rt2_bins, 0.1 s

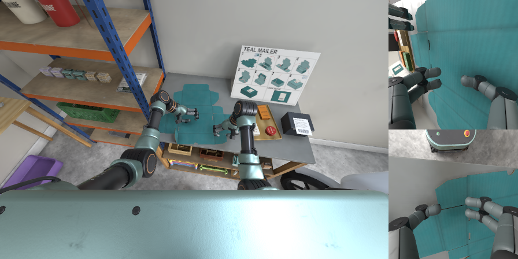R 463 -154 26, 1 22 -98, 5 97 22, 40, tips 0 -29 130, 12 28 131, -12 28 131. L 562 8 28, 1 -66 -75, 2 75 -66, 32, tips 0 21 126, 12 -28 131, -12 -28 130. Base. Head 0 60. Camera 112 1 688, 50 0 -86, 0 -100 0

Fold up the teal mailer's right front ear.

0 128 128 128 128 128 128 174 128 128 128 128 128 128 128 128 128 128 128 128 128 128 128 152 128 130 128 128 128 128 128 128 128 128 128 128 128 128
